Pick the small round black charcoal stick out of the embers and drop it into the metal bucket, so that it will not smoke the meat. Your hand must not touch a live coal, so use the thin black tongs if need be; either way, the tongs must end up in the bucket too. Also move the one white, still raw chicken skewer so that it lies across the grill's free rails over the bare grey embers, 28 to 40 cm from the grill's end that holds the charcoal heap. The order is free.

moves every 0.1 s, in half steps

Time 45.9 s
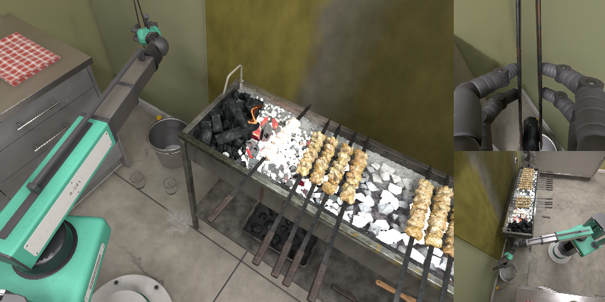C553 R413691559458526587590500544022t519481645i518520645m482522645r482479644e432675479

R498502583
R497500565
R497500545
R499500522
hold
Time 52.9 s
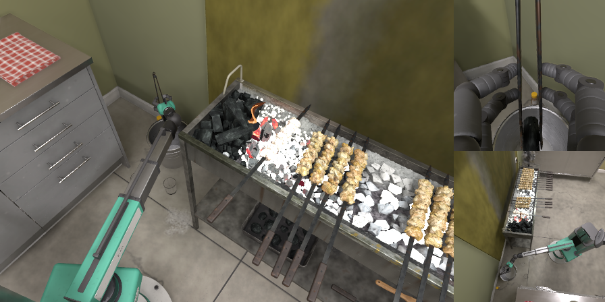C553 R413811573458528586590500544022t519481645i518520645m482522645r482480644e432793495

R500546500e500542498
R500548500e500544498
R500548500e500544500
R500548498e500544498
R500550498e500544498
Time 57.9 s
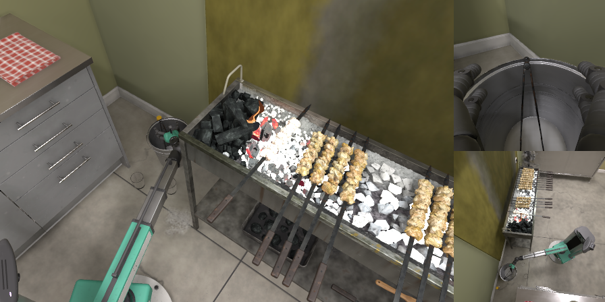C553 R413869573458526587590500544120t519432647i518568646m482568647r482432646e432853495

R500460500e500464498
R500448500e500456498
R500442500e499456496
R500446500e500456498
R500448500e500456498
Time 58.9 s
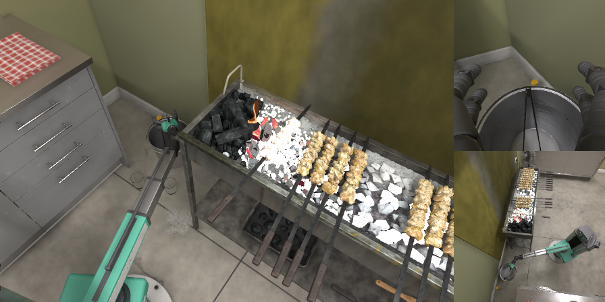C553 R413843573458525587590500544120t519432647i518568646m482568647r482432646e432829495

R500460500e498458500
R500472500e498466500
hold
hold
hold
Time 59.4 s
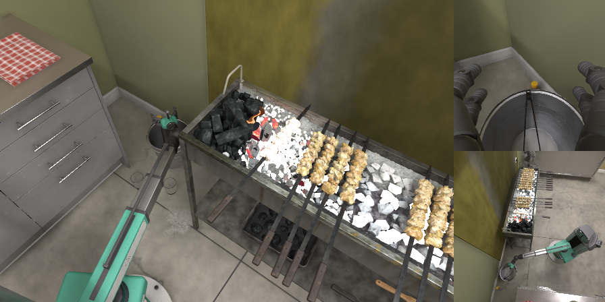C553 R413838573458526587590500544120t519432647i518568646m482568647r482432646e432822495

hold
hold
hold
hold
hold
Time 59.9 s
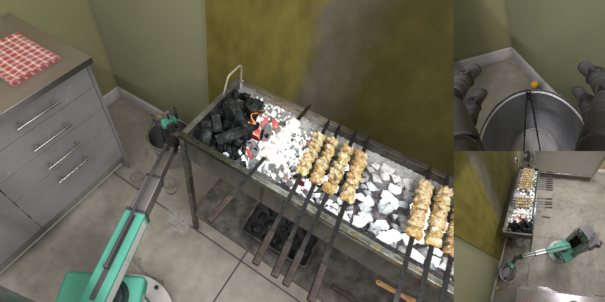C553 R413838573458526587590500544120t519432647i518568646m482568647r482432646e432822495

hold
hold
hold
hold
hold
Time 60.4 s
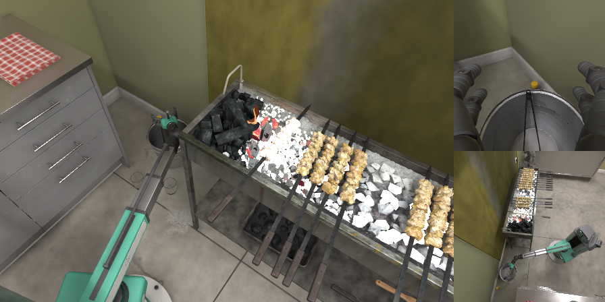C553 R413838573458526587590500544120t519432647i518568646m482568647r482432646e432822495

hold
hold
hold
hold
hold
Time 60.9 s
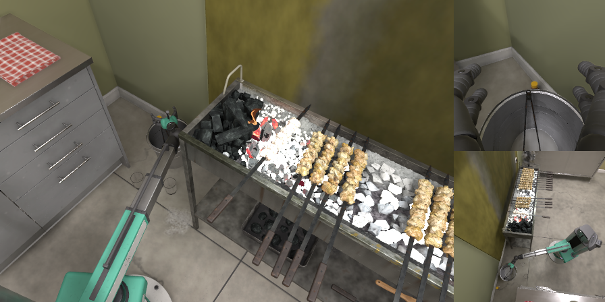C553 R413838573458526587590500544120t519432647i518568646m482568647r482432646e432822495

done
